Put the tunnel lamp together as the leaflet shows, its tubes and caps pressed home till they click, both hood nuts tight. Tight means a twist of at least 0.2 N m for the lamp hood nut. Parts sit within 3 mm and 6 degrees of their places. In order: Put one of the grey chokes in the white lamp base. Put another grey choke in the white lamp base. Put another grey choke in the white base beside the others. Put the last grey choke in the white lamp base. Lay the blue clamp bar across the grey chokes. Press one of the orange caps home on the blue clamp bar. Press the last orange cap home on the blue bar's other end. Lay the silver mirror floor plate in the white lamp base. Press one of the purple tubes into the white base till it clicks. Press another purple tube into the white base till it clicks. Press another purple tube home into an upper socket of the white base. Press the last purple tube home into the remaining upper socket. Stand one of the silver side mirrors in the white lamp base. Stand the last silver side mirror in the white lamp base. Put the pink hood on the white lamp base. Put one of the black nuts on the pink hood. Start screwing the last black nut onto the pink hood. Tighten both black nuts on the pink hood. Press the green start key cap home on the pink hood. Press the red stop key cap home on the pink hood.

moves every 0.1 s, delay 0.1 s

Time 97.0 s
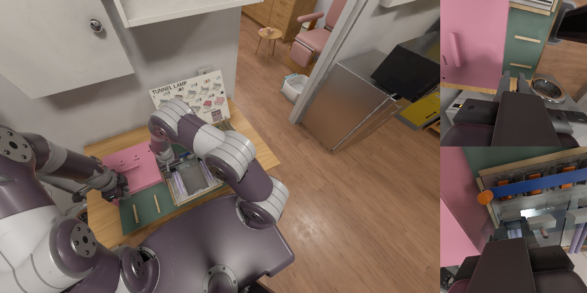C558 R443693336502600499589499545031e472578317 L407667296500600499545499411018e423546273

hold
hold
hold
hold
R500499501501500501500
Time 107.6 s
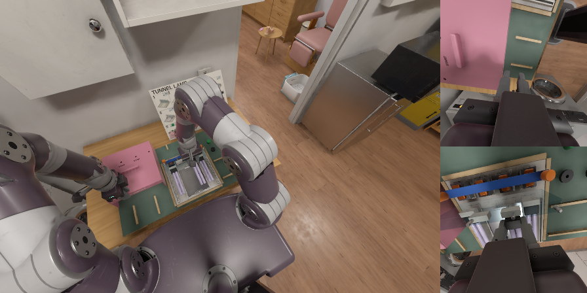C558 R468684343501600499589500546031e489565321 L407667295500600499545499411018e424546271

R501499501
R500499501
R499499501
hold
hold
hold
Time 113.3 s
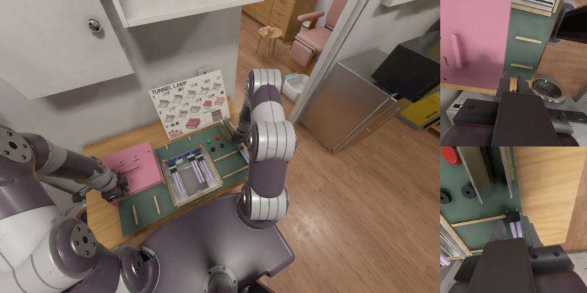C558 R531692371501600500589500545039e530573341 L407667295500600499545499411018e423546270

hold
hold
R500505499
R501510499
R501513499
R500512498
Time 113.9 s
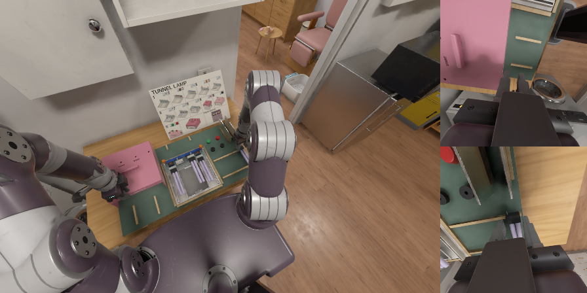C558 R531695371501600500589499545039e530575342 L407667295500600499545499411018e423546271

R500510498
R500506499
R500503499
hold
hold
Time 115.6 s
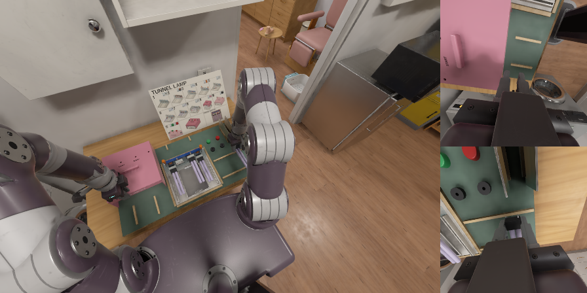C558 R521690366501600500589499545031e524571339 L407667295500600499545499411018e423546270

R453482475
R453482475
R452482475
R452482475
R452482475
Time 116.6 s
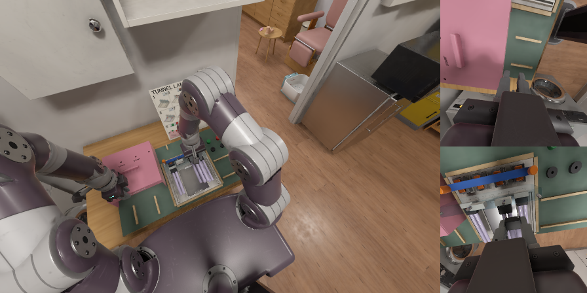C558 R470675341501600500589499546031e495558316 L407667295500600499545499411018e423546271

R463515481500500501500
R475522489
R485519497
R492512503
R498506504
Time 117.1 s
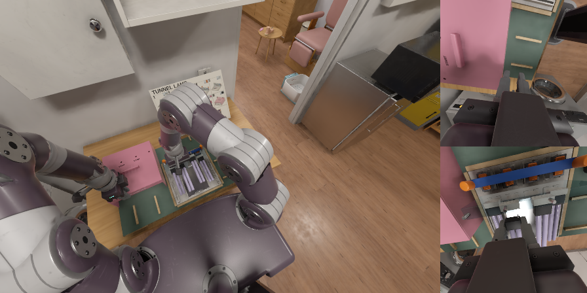C558 R456683335500600500589500546031e483565313 L407667295500600499545499411018e424546271

hold
hold
hold
hold
hold
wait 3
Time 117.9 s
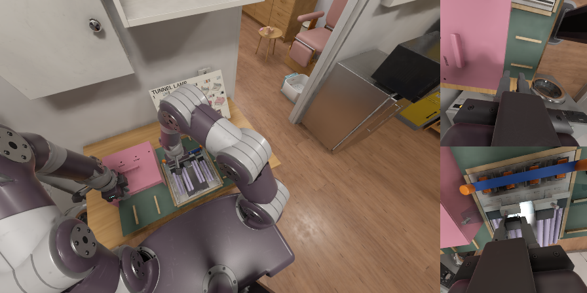C558 R455684336500600500589500546031e482567314 L407667295500600499545499411018e424546271

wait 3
R502499500
R501499501
R500499503
R499500504
R499499503
R500499501
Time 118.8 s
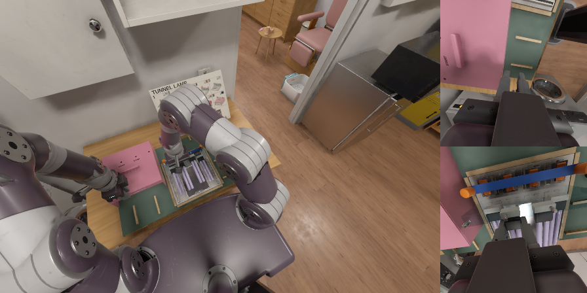C558 R455684337500600500589500546031e482567315 L407667295500600499545499411018e423546271

hold
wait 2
R500499502
R499499504
R498499506
R498499505
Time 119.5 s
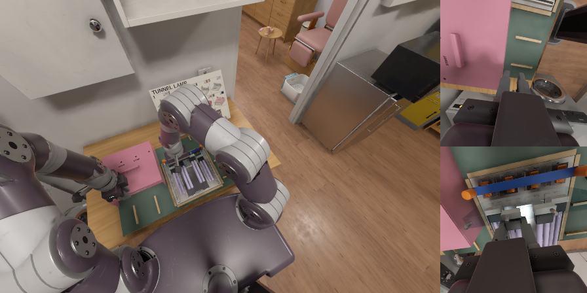C558 R454684338500600500589500546031e482568316 L407667296500600499545499411018e424546271

R498499506
R497499508
R496499510
R495499512
R494499514
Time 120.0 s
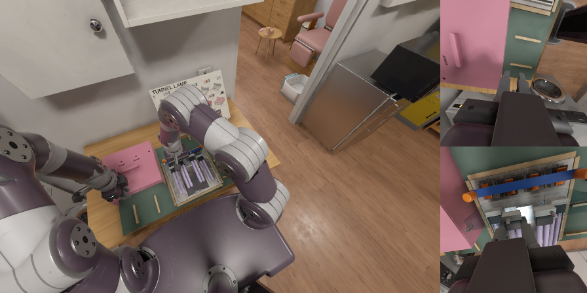C558 R453684340501600499589500546031e481569318 L407667296500600499545499411018e423546272

R500500502501500501500
hold
hold
R500499503
hold
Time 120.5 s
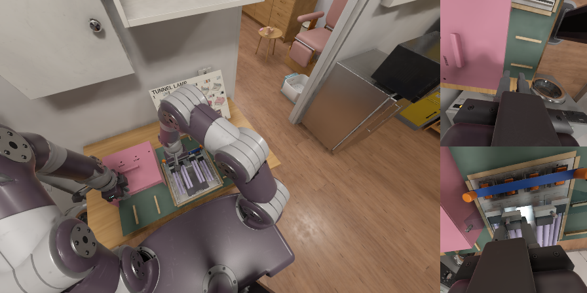C558 R454684339501600499589500546031e481569317 L407667296500600499545499411018e423546271

hold
R501499501501500501500
R502499500
R502499499
hold
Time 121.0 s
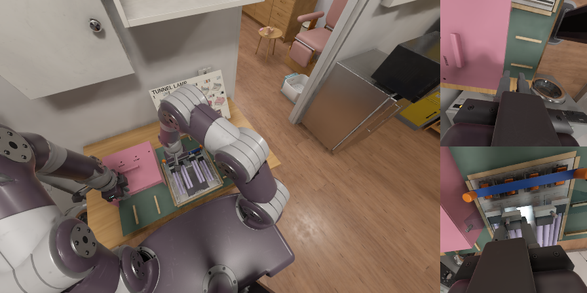C558 R454684339501600499589500546031e482568316 L407667296500600499545499411018e424546271

hold
R502499499501500501510
R502499499501500501508
hold
hold
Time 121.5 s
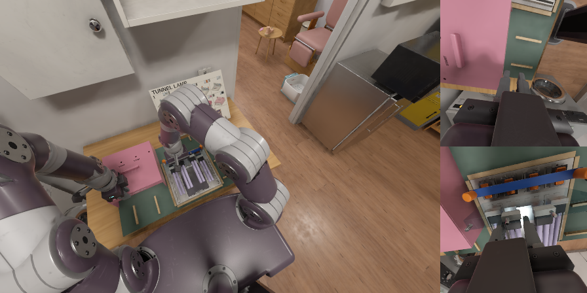C558 R454684338500600500589500546039e482568316 L407667295500600499545499411018e424546271

hold
hold
R502488497
R504475496
R508465501
R514463510500500500490
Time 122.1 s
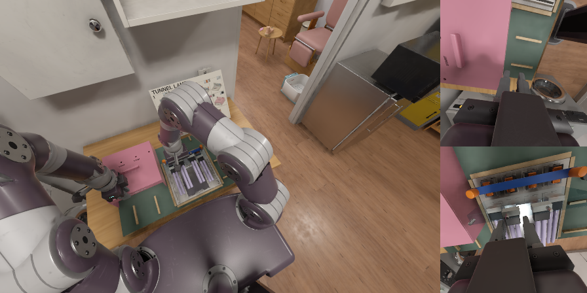C558 R455679338500600500589500546039e484564314 L407667295500600499545499411018e424546270

R523471523
R532482534
R536492540
R537497542500500499489
R539500542
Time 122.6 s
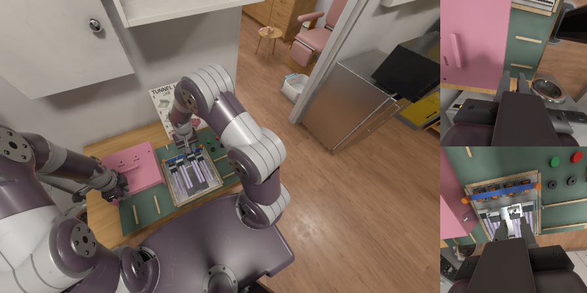C558 R467667351499600500589501546029e496556318 L407667296500600499545499411018e423546271

R539501542
R538503541
R537506541
R538509541
R538511541
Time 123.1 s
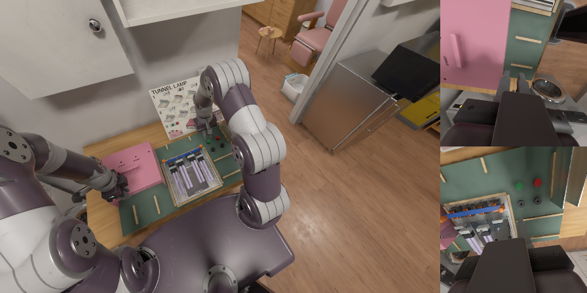C558 R487668373500600499589500546018e506561330 L407667295500600499545499411018e423546271

R537512541
R536512540
R533512535
R527512528
R516512516
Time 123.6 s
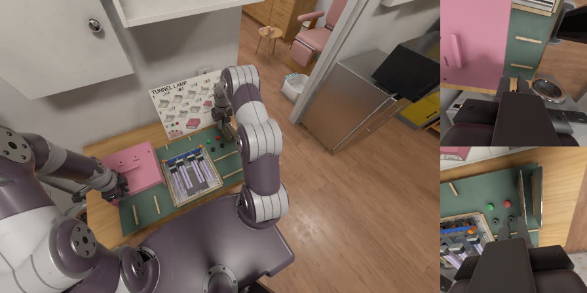C558 R505675394500600499589500546018e515572343 L407667295500600499545499411018e423546270

R507511506
R502506501
R500501499501501500500
R500499499
hold
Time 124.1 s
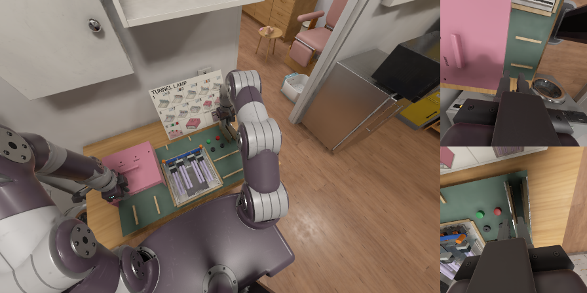C558 R510679398501600500589500545018e518577346 L407667295500600499545499411018e423546270

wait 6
R499499499
hold
hold
hold
R500505498
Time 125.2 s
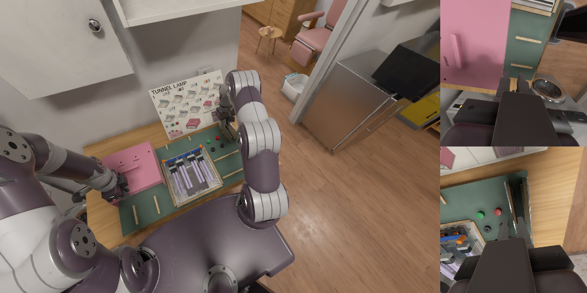C558 R509679398500600500589500545018e517577346 L407667295500600499545499411018e423546270

R500511498
R500515498500500499500
R500515498
R499512498
R500508498
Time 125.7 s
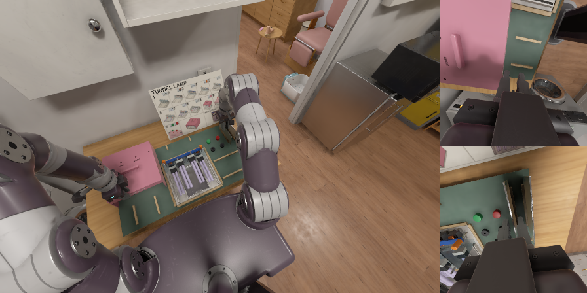C558 R509685398501600500589499545018e517581348 L407667295500600499545499411018e423546270

hold
R500500499
hold
R500499499500499500482
hold
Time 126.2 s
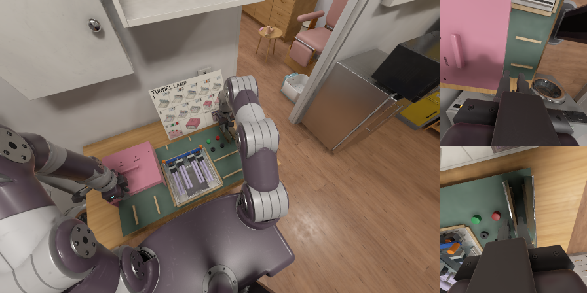C558 R509688398501600500589499545018e516583348 L407667295500600499545499411018e423546270

hold
hold
hold
hold
R500488499
R498476498
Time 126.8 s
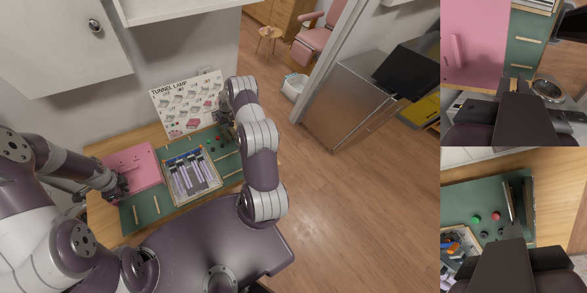C558 R509687398501600500589499546002e516583348 L407667295500600499545499411018e423546270

R493468491
R487466481500500500500
R479467472
R474469465
R471471461
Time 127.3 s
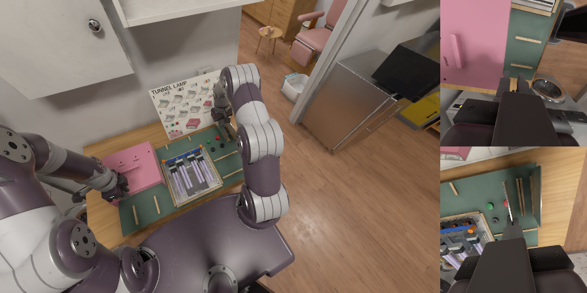C558 R502671389501600501589498545002e514569341 L407667295500600499545499411018e423546270

R471472460500500501500
R471472460
R471473460
R471476459
R470480458
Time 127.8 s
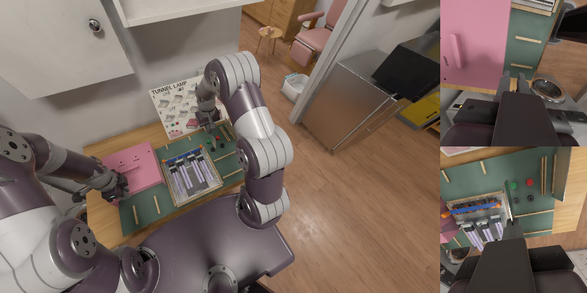C558 R487657369501600502589498545002e508554324 L407667295500600499545499411018e423546271

R468486457
R468493456
R468498455500501501500
R467499454
R467499454
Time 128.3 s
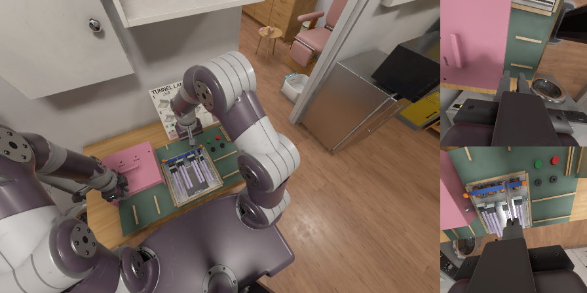C558 R470652347501600503589498545002e503547309 L407667295500600499545499411018e423546271

R467500454
R468501454
R468502455
R470507457
R473516462500500501500
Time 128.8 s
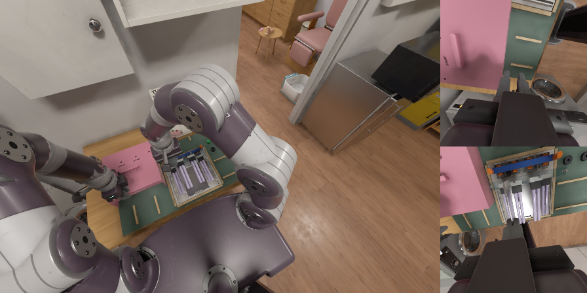C558 R453653324500600503589498545002e495547299 L407667296500600499545499411018e423546271

R481531473
R490544484
R496547494
R499543499
R500531502
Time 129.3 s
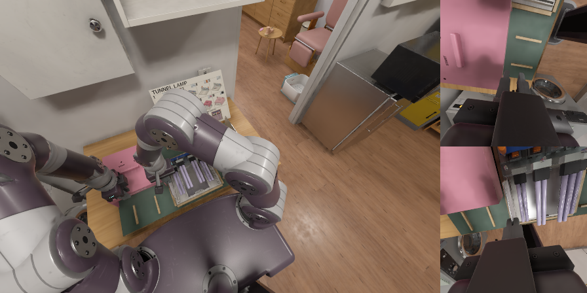C558 R445672314500600503589499545002e482556297 L407667296500600499545499411018e424546271

R500518503
R500507502
hold
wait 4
R502500500
hold
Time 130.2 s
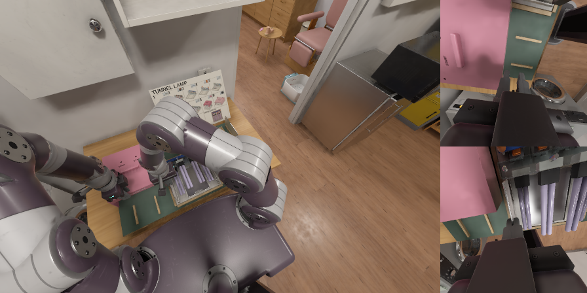C558 R444679315499600503589499545002e478563299 L407667296500600499545499411018e424546271

hold
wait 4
R501500500
R500502501
R500504501500499501500
R500505500
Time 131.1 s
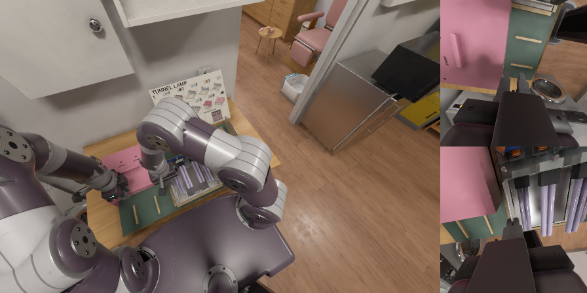C558 R444680315499600503589499545002e477563300 L407667296500600499545499411018e423546271

R501504500500500501500
R502502501
R503501501
hold
R502500501
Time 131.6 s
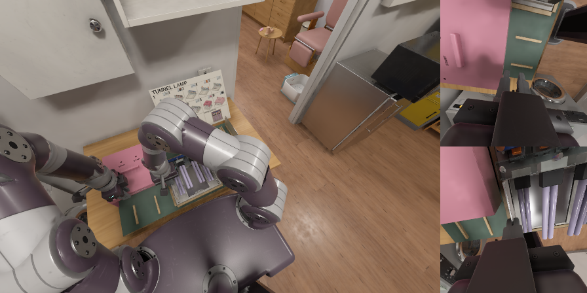C558 R445682316498600502589501545002e477565301 L407667296500600499545499411018e424546271

R501502500
R500504500500500499500
R500505500
R501504500499500500500
R501504500
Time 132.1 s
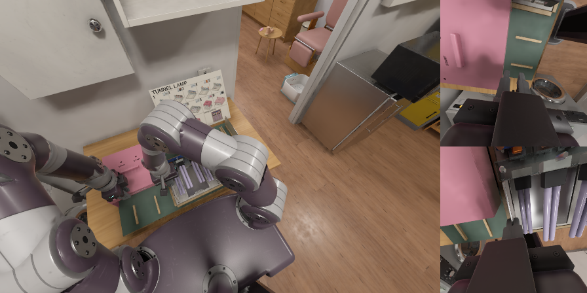C558 R444684316499600501589500545002e476566301 L407667296500600499545499411018e424546271

R501505499499500500500
R501503499
hold
hold
R501500500501500500512
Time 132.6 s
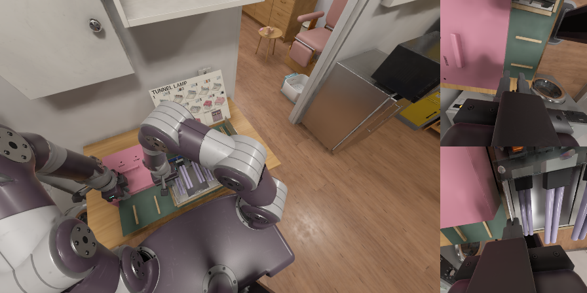C558 R445686316500600499589501545002e475568302 L407667296500600499545499411018e424546271

hold
R501499499500500500500
hold
hold
hold
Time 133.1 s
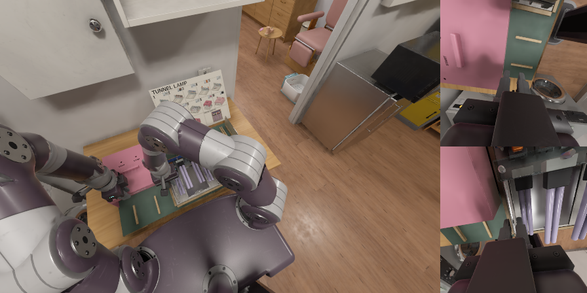C558 R444686315500600500589500545014e475568302 L407667296500600499545499411018e424546271

hold
hold
R502489500
R503478502
R510476511
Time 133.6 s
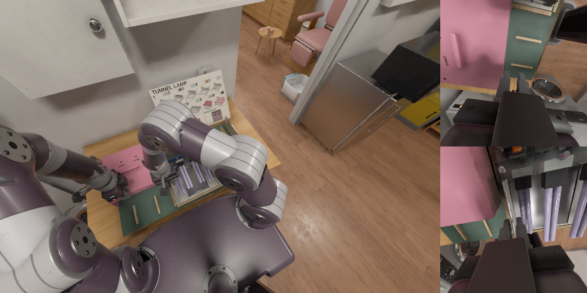C558 R445683316500600500589500545014e476567301 L407667295500600499545499411018e424546271

R520480521500500500504
R528484532
R534488539
R537491542
R537491543
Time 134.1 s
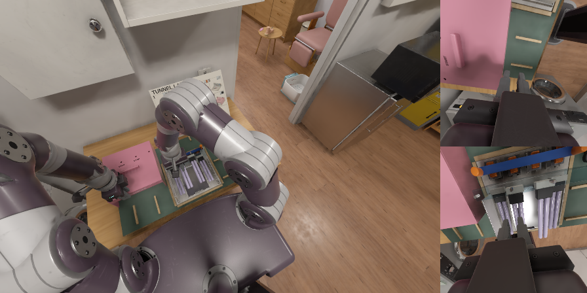C558 R457674331499600499589501545018e486559307 L407667296501600499545499411018e423546271

R537492542
R537493542
R537495542
R537498543
R537500543
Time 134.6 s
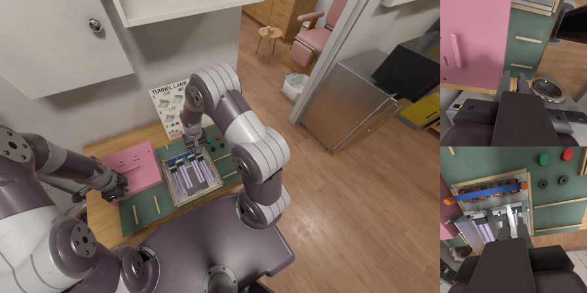C558 R476671353499600499589501545018e498557319 L407667295500600499545499411018e423546271

R537502543
R537505542
R537507542
R537509542
R536510542
